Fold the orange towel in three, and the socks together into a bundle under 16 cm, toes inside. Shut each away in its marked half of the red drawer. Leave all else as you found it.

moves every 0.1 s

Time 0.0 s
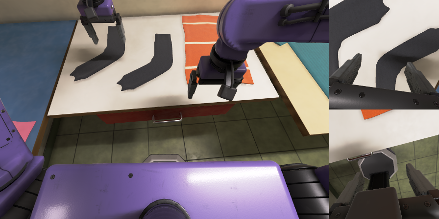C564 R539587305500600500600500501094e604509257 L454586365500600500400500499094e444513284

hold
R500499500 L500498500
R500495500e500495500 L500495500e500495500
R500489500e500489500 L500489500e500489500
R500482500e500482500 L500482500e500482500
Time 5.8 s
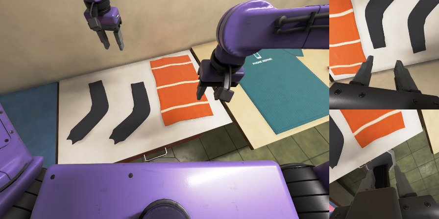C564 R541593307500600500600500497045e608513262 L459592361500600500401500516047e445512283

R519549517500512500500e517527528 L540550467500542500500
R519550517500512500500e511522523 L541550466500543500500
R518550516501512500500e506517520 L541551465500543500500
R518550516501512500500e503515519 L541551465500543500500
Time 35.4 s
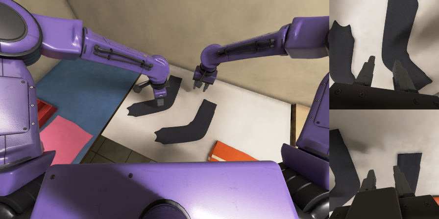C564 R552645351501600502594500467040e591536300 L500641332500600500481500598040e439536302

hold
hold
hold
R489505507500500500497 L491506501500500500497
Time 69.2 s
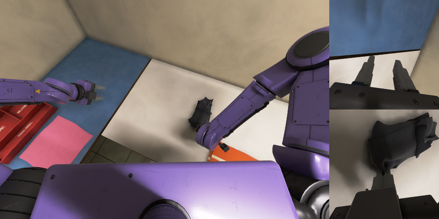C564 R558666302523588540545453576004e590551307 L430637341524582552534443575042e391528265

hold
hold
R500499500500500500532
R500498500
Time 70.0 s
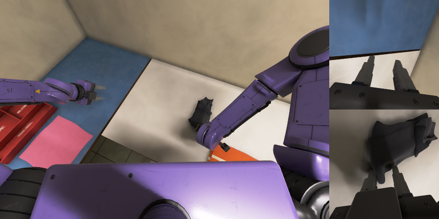C564 R559664301523589538546455577036e591549305 L430637341524582552534443575042e392528265

R502472504476509517500e559458451
R501471508475512520500
R500474517482520518500
R502480526490529513500
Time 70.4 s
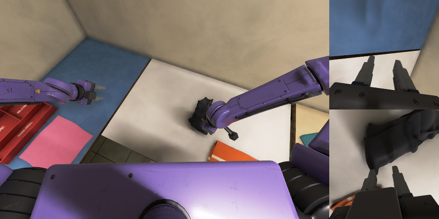C564 R560656304509599512562485577036e608537290 L430637341524582552534443575042e391527265

R505487534496537508500
R508492538498540504500e504497496
R510494540499541503500e500502501
R510495540499540503500e499503503
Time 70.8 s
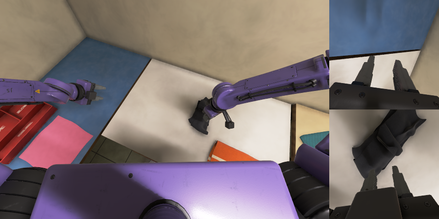C564 R562652315505600505589493545036e610535287 L430637341524582552534443575042e392527265

R510495540499540503500e497502504
R510495540499540503500e495503506
R509495540499540503500e494503507
R509496540499540503500e493503508
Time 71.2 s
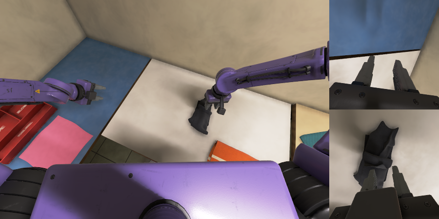C564 R565650328503600502600497500036e609536289 L430637341524582552534443575042e392527265

R509498537500540503500e492504509
R509503535500538503500
R508519532500529503500
R508534530500517502500
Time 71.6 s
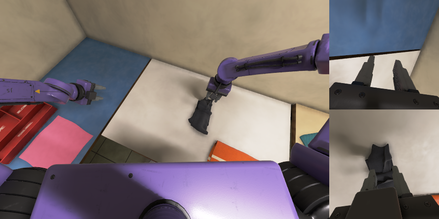C564 R568651340500600500591500458036e606538293 L430637341524582552534443575042e391527265

R506542522
R504542514e491530519
R502537506501500500500e493526514
R501531502e494521511
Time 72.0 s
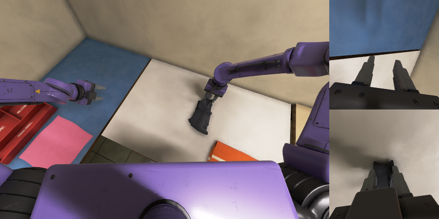C564 R570663346500600499588500452036e603548299 L430637340524582552534443575042e391527265

R500521500e496514507
hold
hold
hold
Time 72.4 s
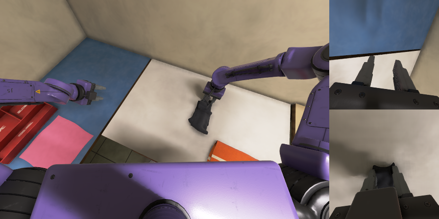C564 R570669347500600500588500452036e602551302 L430638341524582552534442575042e391528266

hold
hold
hold
R500504500500500500490
R500504500500500500490
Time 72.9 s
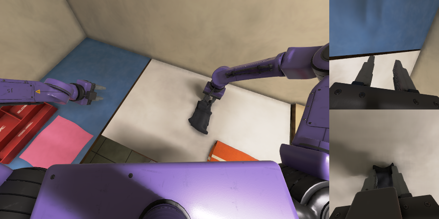C564 R570669347500600500588500452027e602551302 L430638341524582552534442575042e391528265

R500504500500500500490
R500504500501500501490
R500504500501500501491
R500504500500499501491
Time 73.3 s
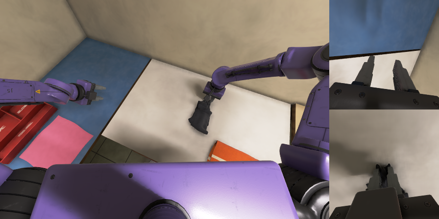C564 R570669347500600500588500452013e602551302 L430638341524582552534442575042e391528265

R500504500500499500494
hold
hold
hold
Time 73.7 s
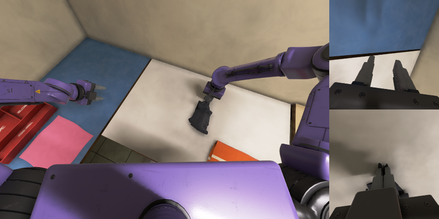C564 R570669347500600500588500453006e602551302 L430637341524582552534442575042e391528265

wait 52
R498494496502500500500
R496483492504500499500
R491470483506500497500
R486463473508500496500e487452485
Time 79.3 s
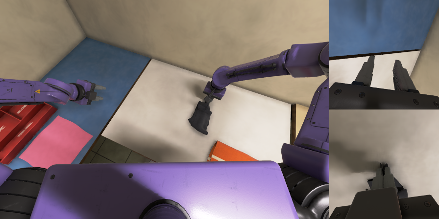C564 R568665344501600503588501453005e601545299 L430638340524582552534443575042e391528265

R481469461509500495500e474450487
R478481454509500494500e460455491
R480498456509500495500e450468500
R483511463508500495500e451484507
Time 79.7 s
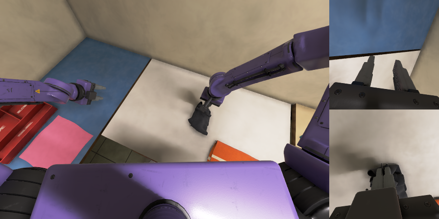C564 R562657332507599514588500453005e590530297 L430637341524582552534443575042e392527265

R488519472506500496500e463501512
R491522480505500497500e477512514
R495516489
hold
